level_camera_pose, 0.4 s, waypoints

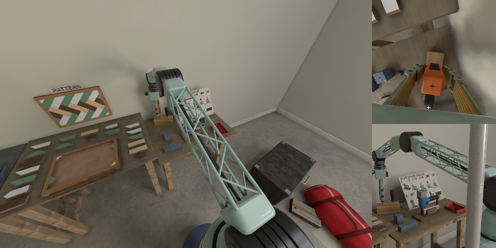R -275 727 1011, 0 100 0, -2 0 100, 61. Base. Head -18 41. Camera 867, 0 66 75, 100 0 0
R431682503500600500498500600061 B500500500 E500500

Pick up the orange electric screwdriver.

R431678504500600500498500600060 B500501500 E496499
